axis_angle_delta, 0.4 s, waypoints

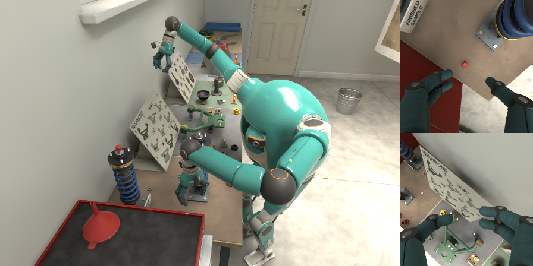R 381 -515 408, 36 6 -93, 17 -98 0, 42, tips 0 -30 129, 12 29 130, -12 29 130. L 490 111 143, -1 1 -100, -100 -5 1, 61, tips 0 45 146, 12 -33 147, -12 -33 147. Base. Camera 741 686 895, -36 -73 -58, -90 44 0

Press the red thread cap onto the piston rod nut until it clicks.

right position: 0.0 0.0 0.0; gripper: 4.2; thumb: 0.0 -0.1 0.0; index: 0.0 0.1 -0.1; middle: 0.0 0.1 -0.1
left position: 0.5 0.5 -8.0; rotation: 0.04 -0.13 0.99 2.4; gripper: 3.5; thumb: 0.0 -1.8 0.0; index: 0.0 0.9 0.0; middle: 0.0 0.8 0.0
base: 0.0 0.0 0.0
